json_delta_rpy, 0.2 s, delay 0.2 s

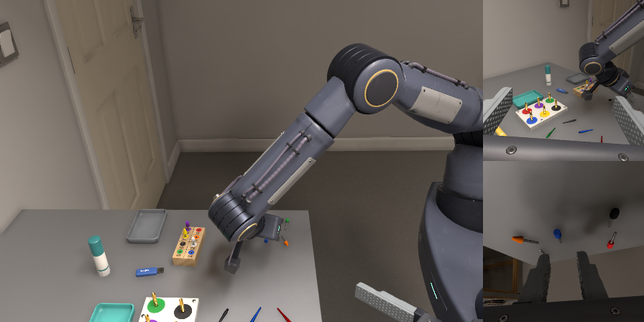R 500 -90 43, -13 -70 -70, 98 -20 1, 29. L 358 270 229, 83 -55 -7, -56 -82 -12, 110. Camera 400 592 647, 18 -83 -53, -98 -18 -4

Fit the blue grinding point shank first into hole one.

{"right": {"position": {"x": -1.1, "y": -0.4, "z": -0.2}}}
